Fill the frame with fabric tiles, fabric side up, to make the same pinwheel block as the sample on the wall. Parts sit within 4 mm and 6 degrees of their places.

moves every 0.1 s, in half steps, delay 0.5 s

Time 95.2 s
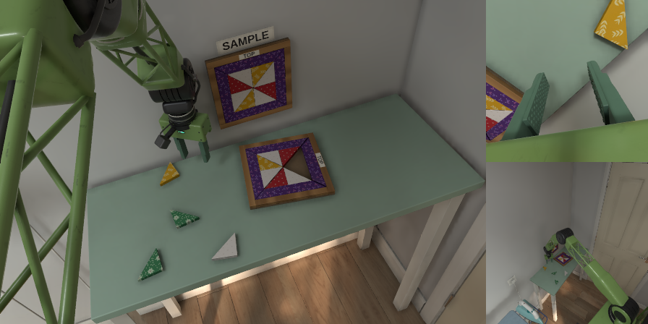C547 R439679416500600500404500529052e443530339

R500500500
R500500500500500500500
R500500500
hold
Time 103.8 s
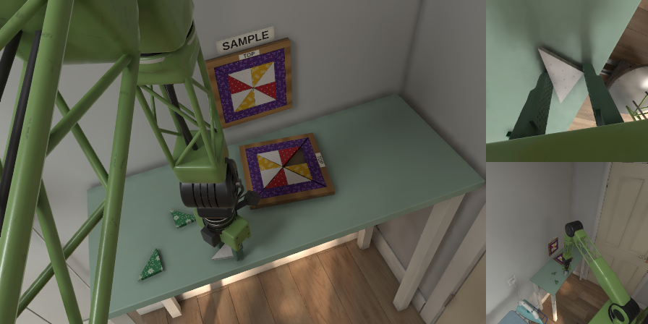C547 R468691355500600500577500436040e466514331

R519450527
R533452549
R549464573
R563478591500498500500
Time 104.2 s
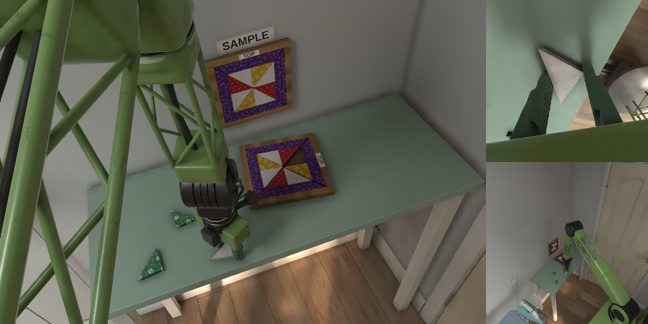C547 R468690355500600500577500437039e466513330

R570492598
R570498598
R567500598501498499500
R567504598
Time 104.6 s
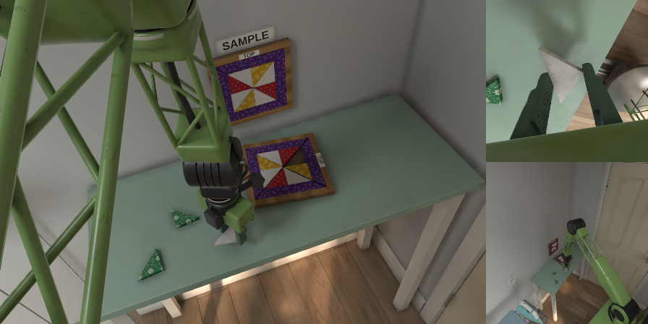C547 R473679363500600500577500437039e470507326

R568506599
R567512598
R561520587501498501500
R552526575
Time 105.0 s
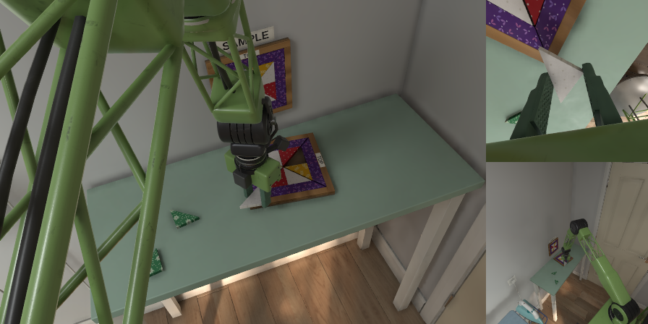C547 R489677384500600500578500437039e479515329

R538526556
R525524538501500499500
R515516520
R507508510
